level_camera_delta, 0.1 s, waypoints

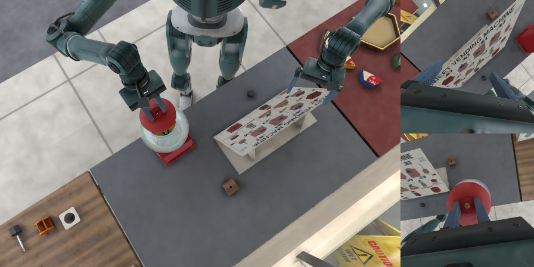R -131 763 255, 24 92 -33, -81 0 -58, 32. L 346 823 333, -11 94 -31, -93 1 36, 110. Base. Camera 1145, 0 97 24, 100 0 0

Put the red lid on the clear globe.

R504509492500500500469 L500500499500501500500 B500500500
